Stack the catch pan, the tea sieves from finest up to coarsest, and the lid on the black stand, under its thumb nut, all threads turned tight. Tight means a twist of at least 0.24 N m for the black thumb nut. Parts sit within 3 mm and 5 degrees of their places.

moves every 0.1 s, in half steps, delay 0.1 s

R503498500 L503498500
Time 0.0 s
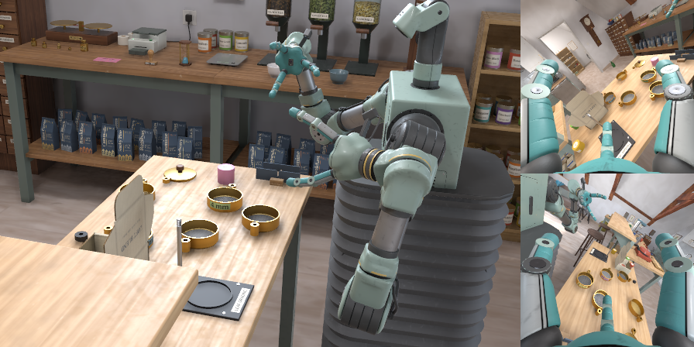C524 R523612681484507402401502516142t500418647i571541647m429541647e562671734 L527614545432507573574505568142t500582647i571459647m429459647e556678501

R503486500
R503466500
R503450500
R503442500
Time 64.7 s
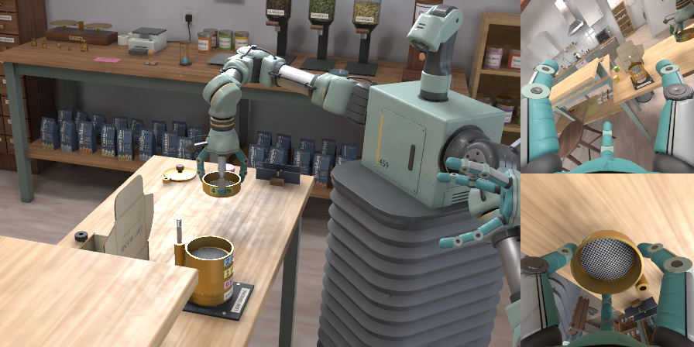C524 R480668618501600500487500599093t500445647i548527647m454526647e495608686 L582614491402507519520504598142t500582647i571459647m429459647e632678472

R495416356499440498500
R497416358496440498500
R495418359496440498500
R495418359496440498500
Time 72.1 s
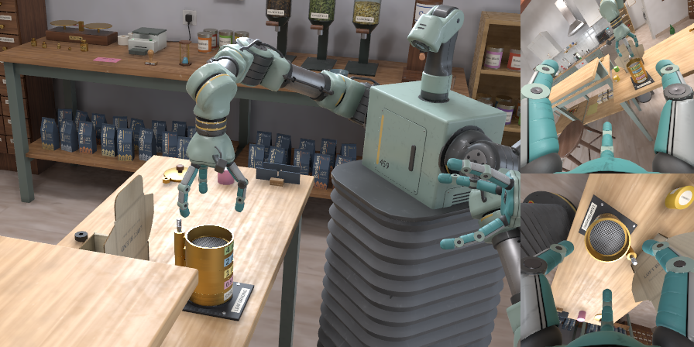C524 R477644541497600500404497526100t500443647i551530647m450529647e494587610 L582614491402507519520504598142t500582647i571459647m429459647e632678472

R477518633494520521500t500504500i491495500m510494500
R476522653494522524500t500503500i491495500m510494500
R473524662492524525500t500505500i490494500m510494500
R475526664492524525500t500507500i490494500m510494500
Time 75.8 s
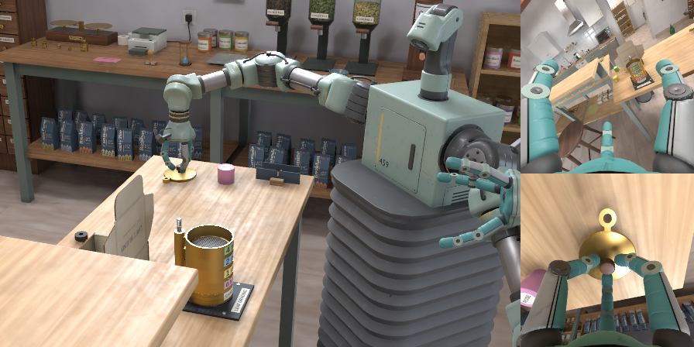C524 R446691693500600500454500589023t500481647i517510647m483510647e513618709 L582614491402507519520505598142t500582647i571459647m429459647e632678472

Rt500505500i494497499m505497500
Rt500503499i495497498m504498498
Rt500508496i488493493m511494494
Rt500513493i482489489m518490489
Rt500515492i480488487m520489488
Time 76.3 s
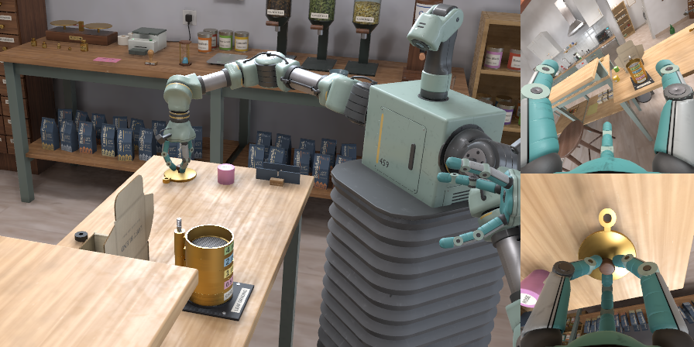C524 R446692693500600500454500589018t500483646i514508647m485509646e513618709 L582614491402507519520505598142t500582647i571459647m429459647e632678472

hold
Rm519489489
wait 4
R503496497
R502496496
hold
hold
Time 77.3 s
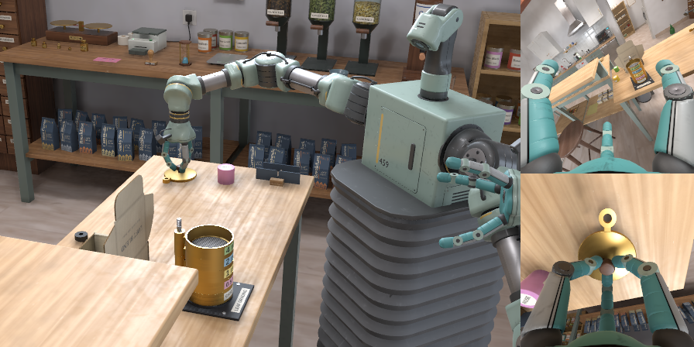C524 R446692693500600500454500589017t500484646i514508647m485509646e513618709 L582614491402507519520505598142t500582647i571459647m429459647e632678472

hold
R504484499
R505472496500502500500
R505452485500504500500
R508440467500508500500
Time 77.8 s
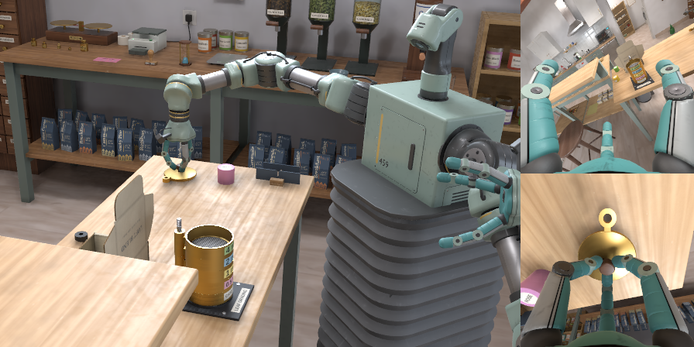C524 R446688692500600500454500589017t500484646i514508647m485509646e513617710 L582614491402507519520505598142t500582647i571459647m429459647e632678472

R515428437500514500500
R520424409500520500500
R524426384500526500500
R529434367500530500500
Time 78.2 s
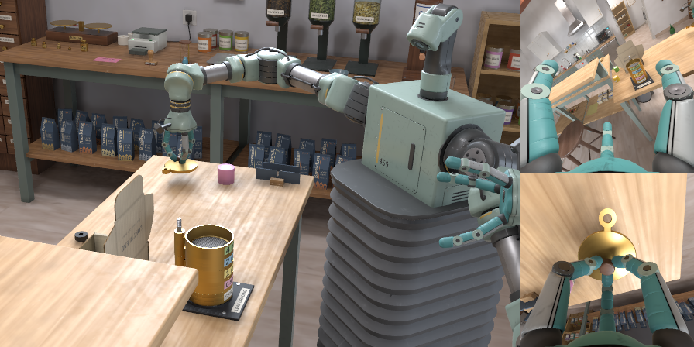C524 R448678681500600500462500593017t500484646i514508647m485509646e512614709 L582614491402507519520505598142t500582647i571459647m429459647e632678472

R531440358500532500500
R531442355499532498500
R531440355499532498500
R531440355499532498500e450460432
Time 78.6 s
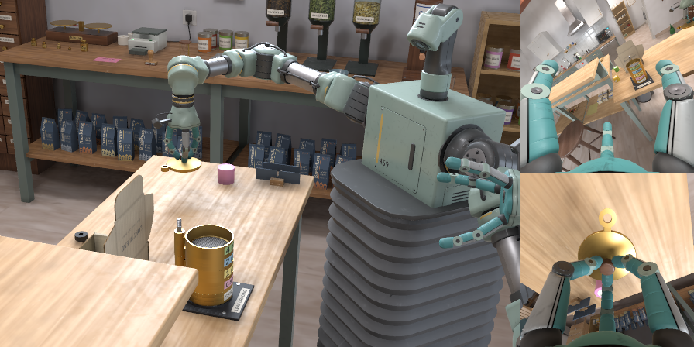C524 R453667656500600500481500598017t500484646i514508647m485509646e505609701 L582614491402507519520505598142t500582647i571459647m429459647e632678472

R531442358500534500500e448454421
R531442358500534500500e450458417
R531440358500534500500e450462408
R531440355498532501500e451462397
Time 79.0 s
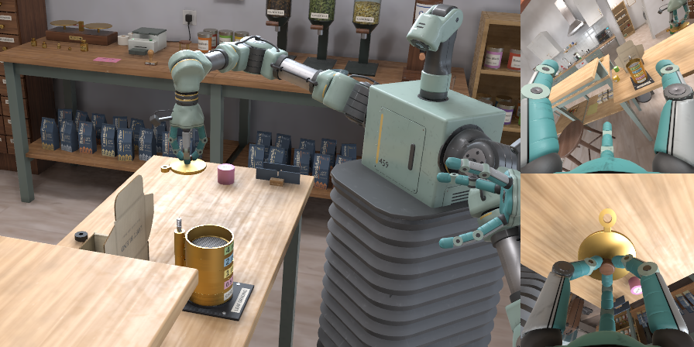C524 R458658631500600501501499600017t500484646i514508647m485509646e497601687 L582614491402507519520505598142t500582647i571459647m429459647e632678472

R529442356498532501500
R531442358498534501500
R531442358499534498500
R531444358499534498500
